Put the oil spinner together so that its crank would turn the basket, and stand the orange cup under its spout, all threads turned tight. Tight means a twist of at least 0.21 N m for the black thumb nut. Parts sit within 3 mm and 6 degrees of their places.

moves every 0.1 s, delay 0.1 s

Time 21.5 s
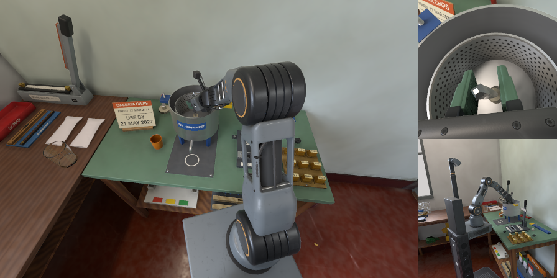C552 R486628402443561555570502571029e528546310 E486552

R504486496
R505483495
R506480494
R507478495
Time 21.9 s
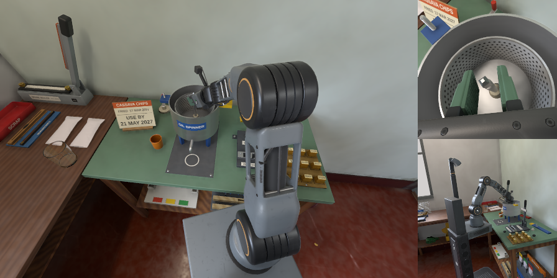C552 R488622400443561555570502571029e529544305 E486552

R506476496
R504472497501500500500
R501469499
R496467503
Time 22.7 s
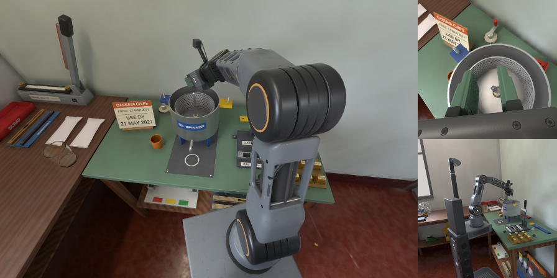C552 R487599401443561555570501571029e531539295 E486552

hold
hold
hold
B500500498
B501500492
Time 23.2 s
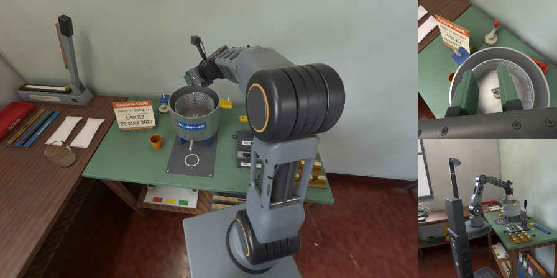C552 R487598401443561555570502571029e531539295 E486552

B502500482
B504500471
R501500501 B505500462
B506500454
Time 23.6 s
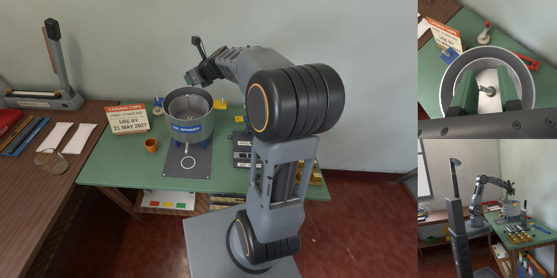C552 R487598401443561555570501571029e530539295 E486552

R501500501 B507500446
R501500500 B508500439
B509499433
R501500500 B509499428
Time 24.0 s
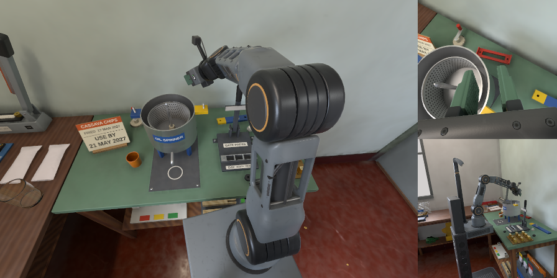C552 R487598401443561555570501571029e530539295 E486552

B510499423
B510499420
B511499418
B511499417
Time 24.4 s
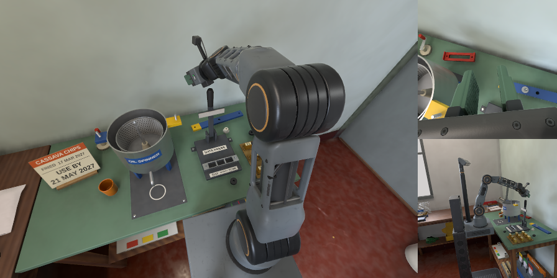C552 R487598401443561555570502571029e530539295 E486552

R501500500 B511499417
B511499417
B510499420
B510499424
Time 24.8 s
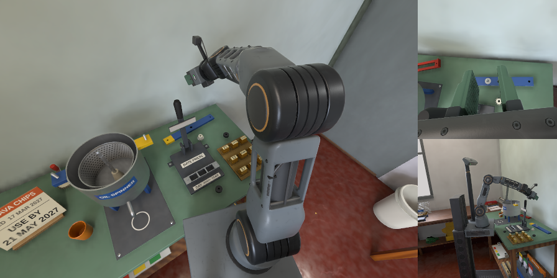C552 R487598401443561555570502571029e530539295 E486552

B509499429
B509499434
R499500500 B508499440
B507499448
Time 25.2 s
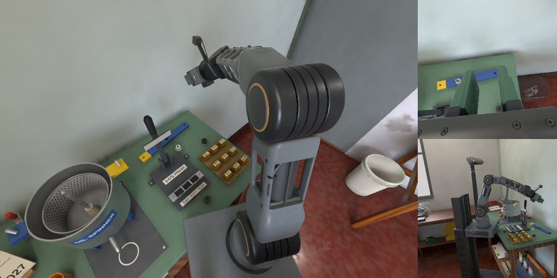C552 R487598401443561554570502572029e530539295 E486552

B506499456
B504500464
B503500473
R499500499 B502500483
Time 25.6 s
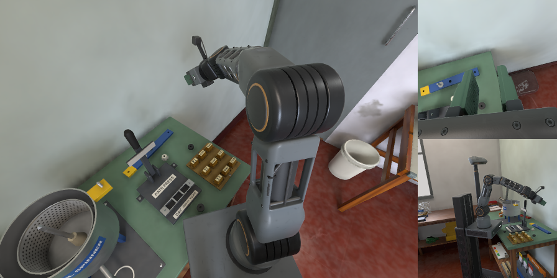C552 R487598401443561554570502572029e531539295 E486552

R498500499 B501500492
hold
hold
hold
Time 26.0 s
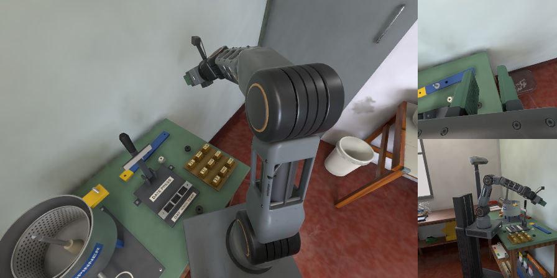C552 R487598401443561555570502571029e531539296 E486552

hold
E504500
E522501
E551502
E584504
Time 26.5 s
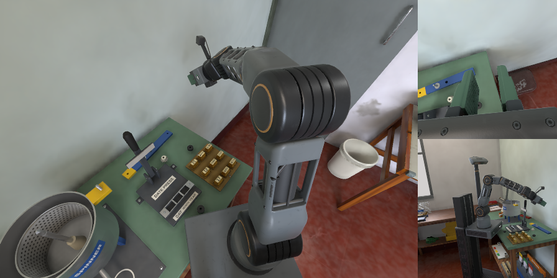C552 R494598402445561557573502568029e534539294 E488552

E615505
E638506
E650506
E651506
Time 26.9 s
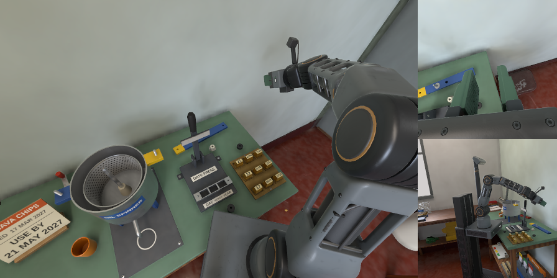C553 R575597387478561576596502527029e560539273 E516553

E641506
E620505
E589504
E553502
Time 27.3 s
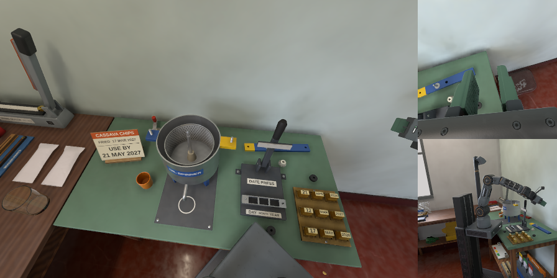C555 R650597322524561575595502469029e575538235 E549555

hold
hold
hold
hold
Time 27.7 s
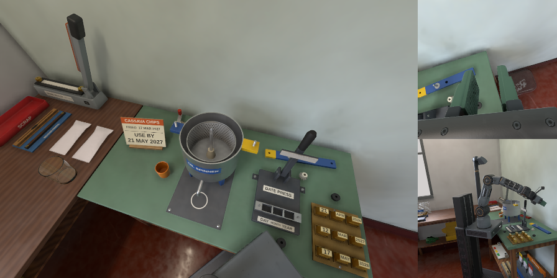C555 R660597302533561572590502457029e575538226 E557555

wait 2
R496505504498496500533
R491511509496492499500
R484521516492485498500
R478528521489479498500
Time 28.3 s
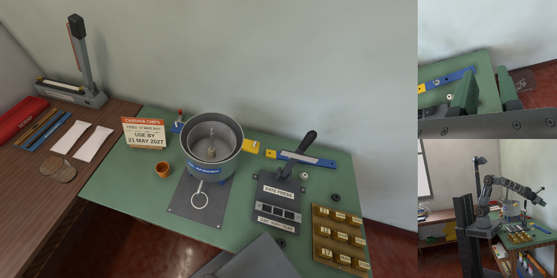C555 R659599303530563572592500462029e576539227 E557555

R473535525487474498500
R471538527487472497500
R470539528487471496500
R470539527488471496500
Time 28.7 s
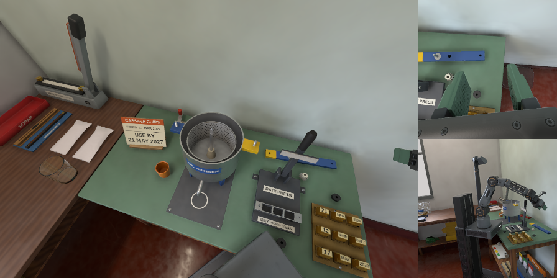C555 R648613314507575566600493497056e581543235 E557555

R470539526488471496500
R470539525488471496500
R470538525489471496500
R470538524490471496500
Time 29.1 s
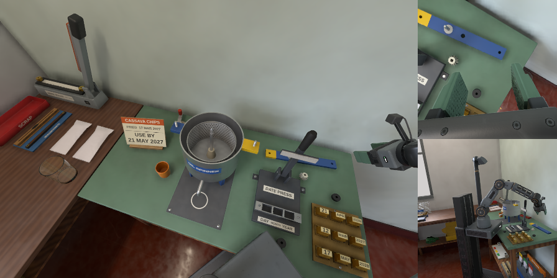C555 R635630325487586549591490541062e587551247 E557555

R470538524490471496500
R471538524491471495500
R471538524491472494500
R471538523492472494500
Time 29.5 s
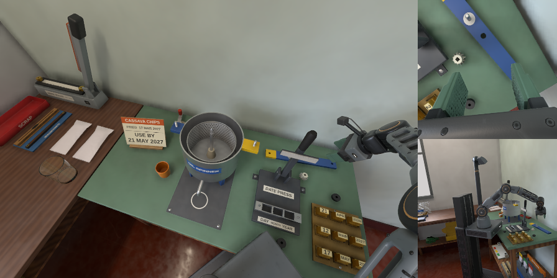C555 R623646335476593527564494576062e588563261 E557555

R473535521493474495500
R477531518494477495500
R483523514496483496500
R489515509497489497500
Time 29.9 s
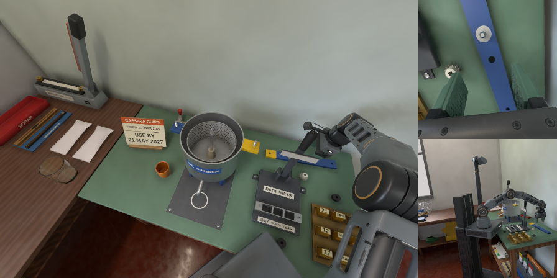C555 R612661344477597507530500595062e585577274 E557555

R495507504499495499500
R498502501
R500499500500500500500
R500499500
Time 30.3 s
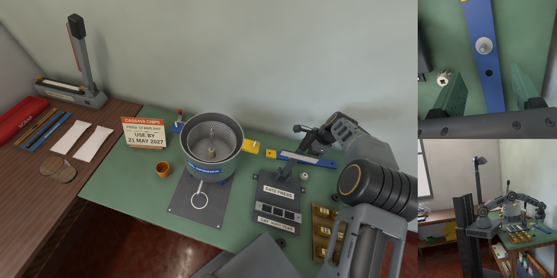C555 R609665347479598502520502598062e584582277 E557555

R500500500
R500501500
R501506499501500500500
R502514498
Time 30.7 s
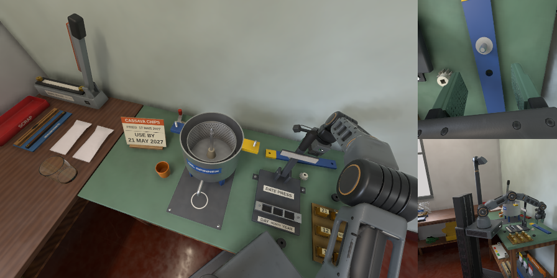C555 R609665347479598502520502598062e584582277 E557555

R502524498501501499500
R502530498
R501526499
R501517500
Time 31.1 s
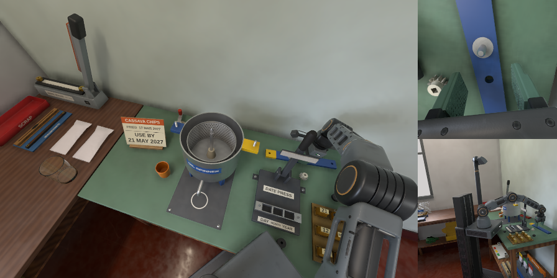C555 R609674346480598503521501598062e585586278 E557555

R500508500
hold
R500500500
R500500500500500500460
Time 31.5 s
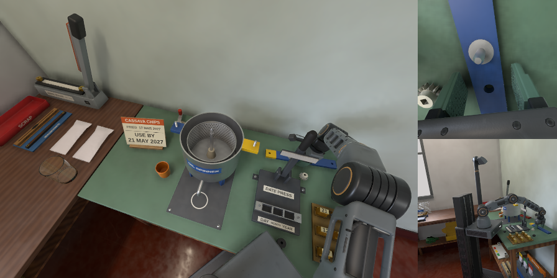C555 R610679346480598504521501598062e585589279 E557555

R500500500500500500460
R500500500500500500460
R500500500500500500460
R500500500500500500460
R500500500500500500460
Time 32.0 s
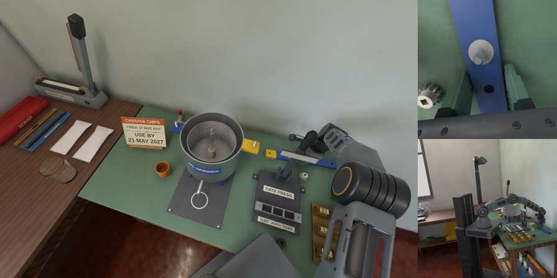C555 R609679346480598504521501598041e585589279 E557555

hold
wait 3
R500495500
R500489500
R499482500500499500500
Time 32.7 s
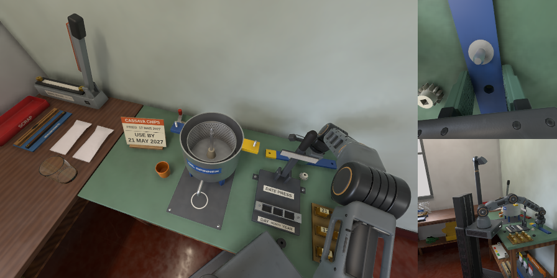C555 R609679346480598503521501598040e585589279 E557555

R498476500500498500500
R494465502500495500500
R489456502500491500500
R485451502500488500500
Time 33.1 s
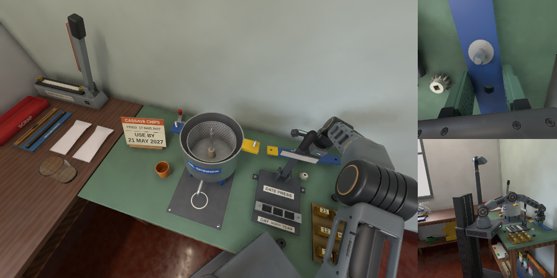C555 R608668347480598503517501598040e583583277 E557555

R483449502499486500500
R482448502499485500500
R481448502500485500500
R480449500500483501500
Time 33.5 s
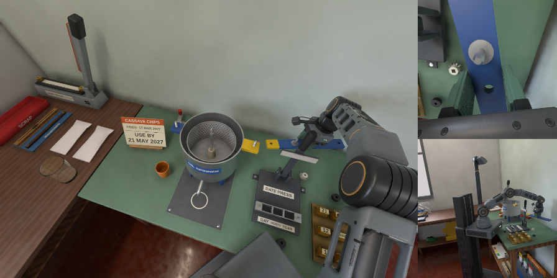C555 R601647348480598498497501600040e578573275 E557555

R479450497500481501500
R477452495500478501500
R474455493500475501500
R470463491499473500500
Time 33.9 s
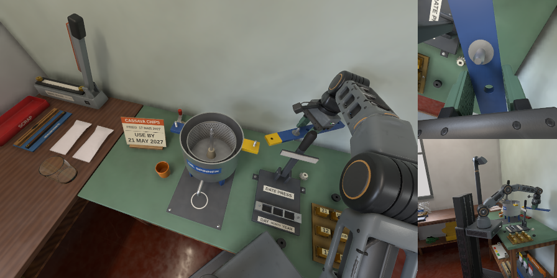C555 R592626347480598493470500595040e573566272 E557555

R467472490499471500500
R464479491500469500500
R461484493500469500500
R458488495500469500500
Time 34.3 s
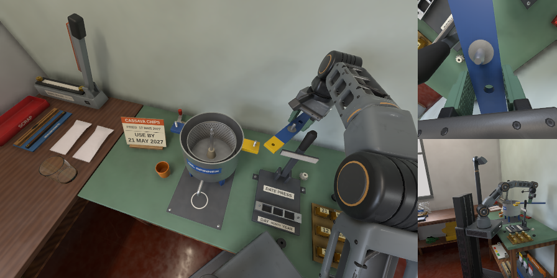C555 R579613343485598485433501574040e565559269 E557555

R456490497500468500500
R455491498500468500500
R454493499500468501500
R454494500500468501500
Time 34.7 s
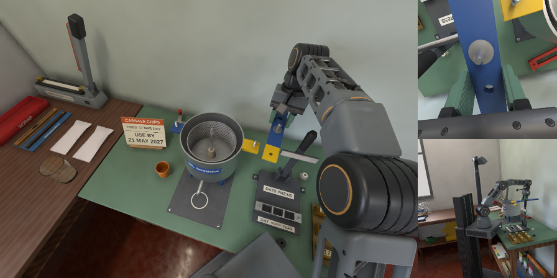C555 R560608342493598480406501535040e556557268 E557555

R455494500500468500500
R455494499500468500500
R455495498500469500500
R457496499500471501500
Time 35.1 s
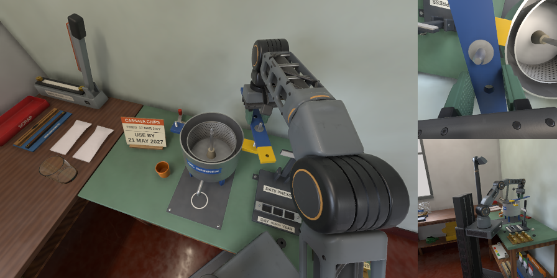C555 R541606342503598479401500487040e546557268 E557555

R462496499500474501500
R472497499500480500500
R482498499500487500500
R492499500
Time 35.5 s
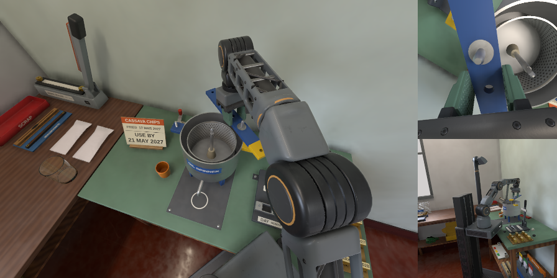C555 R525604341511598481413500451040e538559268 E557555

R498499500
R500499500500500500500
hold
hold
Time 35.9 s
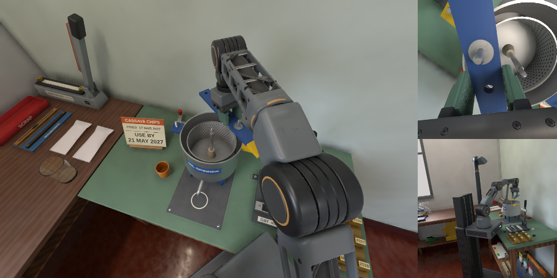C555 R522604342511598482415500447040e537560269 E557555

R499500499500498500500
R497500498500494500500
R494500497500490500500
R493501497500487500500
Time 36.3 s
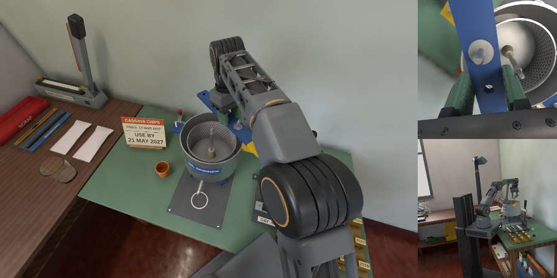C555 R521605341513598483420500440040e536559268 E557555

R492501497500485500500
R491501496501484500500
R490501496501484500500
R491501496500484500500
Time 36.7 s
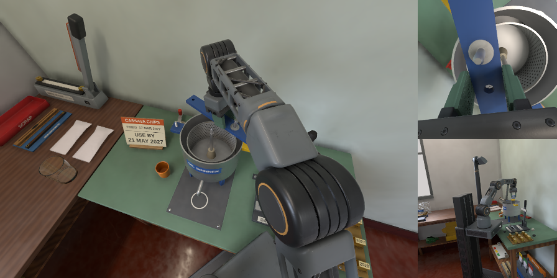C555 R518605340516598486434500425040e535558266 E557555

R491501497500484500500
R491502497500485500500
R491501496500485500500
R491501496500485500500
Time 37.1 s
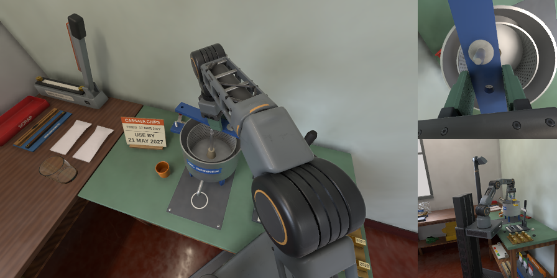C555 R514606339519598490453500412040e533556264 E557555

R493503497500488500500
R495507498500491500500
R498511499
R499513499500498500500
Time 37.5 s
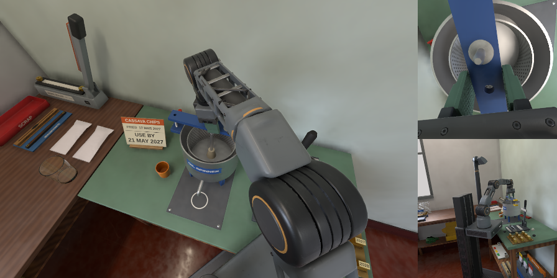C555 R511608337520598493468500405040e531555262 E557555

R500509500
R500503500
hold
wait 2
R500502500
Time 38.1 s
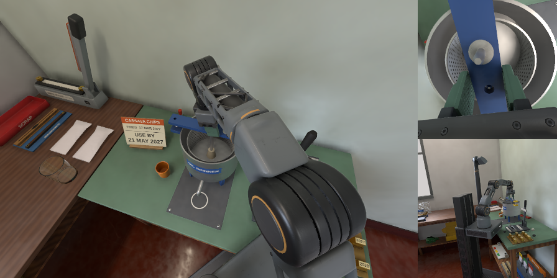C555 R511612337520598493469500405040e531555262 E557555

R499504500
R499506500
R500506500501500501500
R501505500
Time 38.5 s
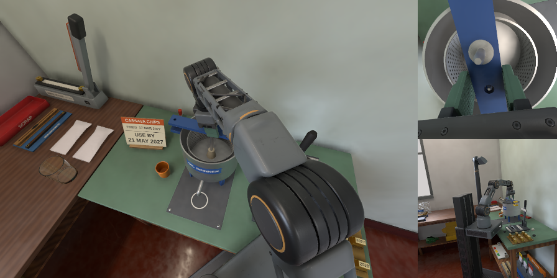C555 R511613338520598493469500405040e531555262 E557555

R501504499500500500500
hold
hold
R500499500
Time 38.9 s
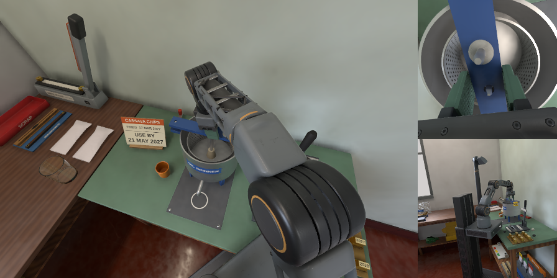C555 R511615337520598494469500405040e531555262 E557555

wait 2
R500501500
R500503500
R500506500
R500508500
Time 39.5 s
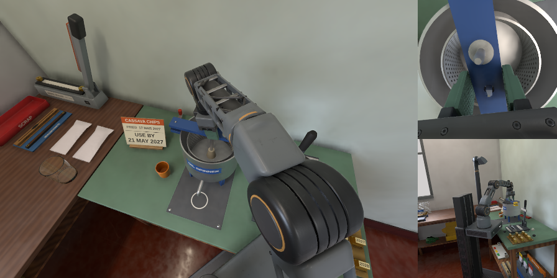C555 R511616338520598494469500405040e531556263 E557555

R500507499
R500505500
R500502500
hold
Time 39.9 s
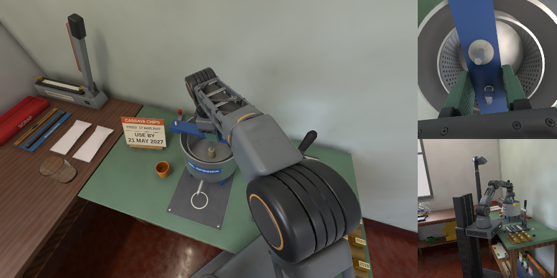C555 R511619338520598494469500405040e531556263 E557555

hold
R500500500500500500517
hold
hold
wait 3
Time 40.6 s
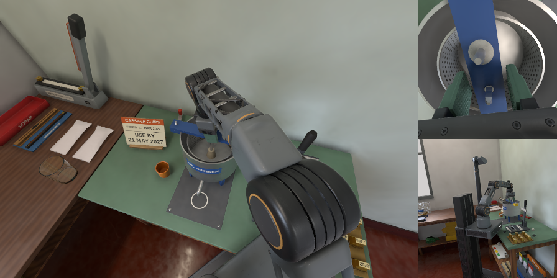C555 R511619338520598494469500405054e531556263 E557555

hold
hold
R500495499
R500489499
R500484500
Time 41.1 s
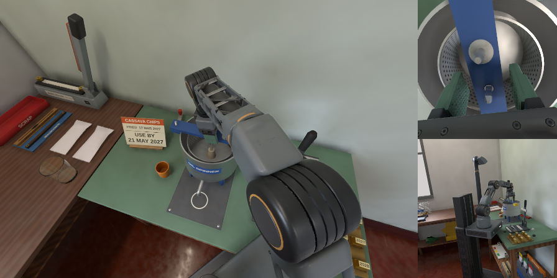C555 R511618337520598494469500405057e531556263 E557555

R500481500
R500474500
R501468500
R501471500
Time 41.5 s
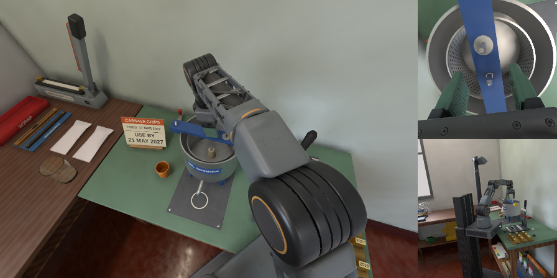C555 R511608338520598494469500405057e531555262 E557555

R500480500
R500490500
hold
hold
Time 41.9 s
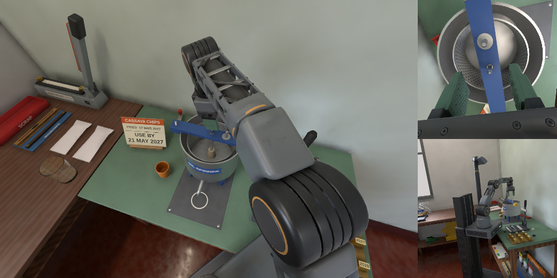C555 R511601338520598494469500405057e531555262 E557555

R500500500
hold
B495500500
B485500500
B474500500
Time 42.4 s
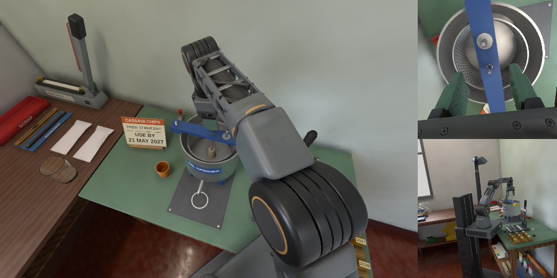C555 R511601337520598493469500405057e531555262 E557555

B464500500
B455500500
B447500500
B440500500
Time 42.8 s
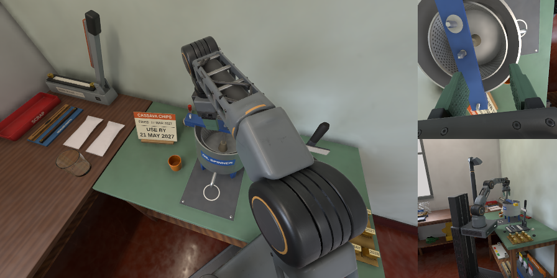C555 R511601338520598493469500405057e533555263 E557555

B435500500
B433500500
B432500500
B432500499
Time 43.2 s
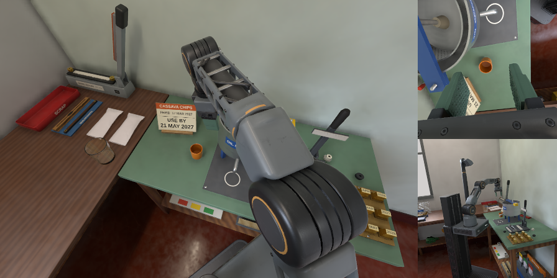C555 R511601338520598494469500405057e534555264 E557555

B433500499
B437500500
B443500500
B451500500
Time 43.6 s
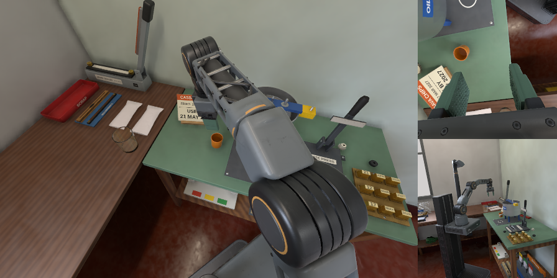C555 R511601338520598494469500405057e534555264 E557555

B459500500
B468500500
B479500500
B490500500
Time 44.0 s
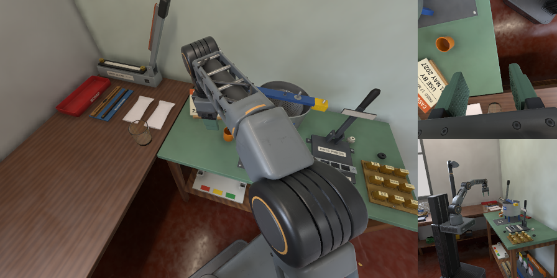C555 R511601338520598494469500405057e533555263 E557555

B498500504
B500500512
B500500525
R498500499 B500500538
